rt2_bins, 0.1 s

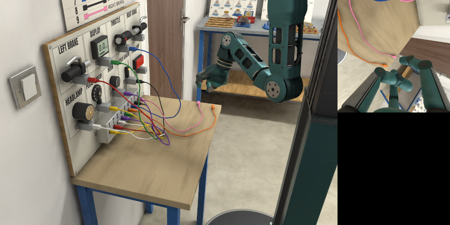R 304 -162 974, 48 -42 -77, 19 -81 56, 35, tips 0 30 107, 21 12 152, -21 12 152. Base. Camera 121 970 1511, 25 -83 -50, -96 -29 0

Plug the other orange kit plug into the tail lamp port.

0 125 116 118 126 137 117 194 128 128 128 128 128 128 128 128 128 128 128 128
